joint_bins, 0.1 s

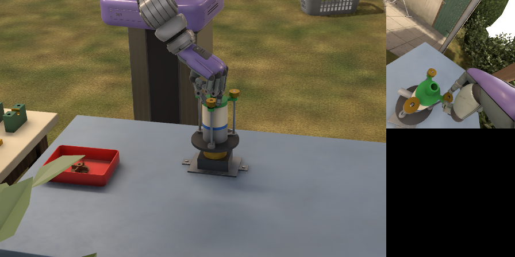R joints -27 90 162 33 -74 -65, 605 409 1002, -1 0 -100, 3 100 -1, 2, tips 16 32 121, 15 65 123, 7 33 77, -9 29 70, -16 30 59. Torso joints 702. Base. Camera 1735 777 1561, -83 -30 -47, -33 94 -2

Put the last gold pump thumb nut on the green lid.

122 128 116 102 147 179 0 128 128 128 128 128 128 128 128 127 128 128 127 128 128 128 128 128 128 128
